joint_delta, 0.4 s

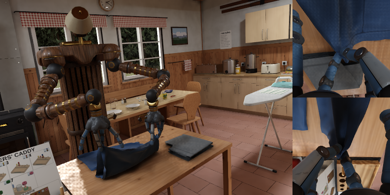R joints 39 60 -74 92 59 -104 84, 730 -198 1013, 0 0 -100, 78 -62 0, 0, tips 0 -11 182, 116 0 177, -1 8 183, -116 0 177. L joints 46 75 -102 99 73 -80 97, 678 208 938, 1 0 -100, -75 -66 0, 0, tips 0 10 180, 123 0 175, 0 -9 182, -116 0 177. Torso joints 450. Base. Camera 1796 -564 1481, -82 53 -20, 56 82 -10

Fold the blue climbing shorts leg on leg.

R546558437579581517547500t500539471i500500500m501445455r500500500 L519511498550505488500500t500465474i507500495m500550455r500500500 B500500500
